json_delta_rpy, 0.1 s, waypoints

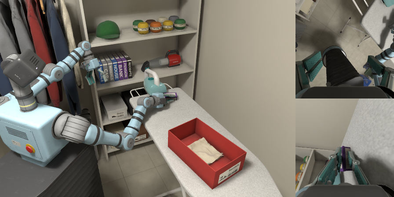R 656 -405 910, 88 -39 -28, -35 -11 -93, 18. L 520 17 1006, -8 -34 -94, -12 -93 35, 120. Camera -481 -766 1624, 78 36 -52, 40 -92 -3

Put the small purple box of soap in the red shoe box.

{"right": {"position": {"x": -0.6, "y": -0.3, "z": -1.4}, "rotation": {"roll": 0.0, "pitch": 0.3, "yaw": 0.0}}, "left": {"position": {"x": 0.3, "y": -0.1, "z": -0.3}, "rotation": {"roll": 0.4, "pitch": -0.2, "yaw": 0.1}}}
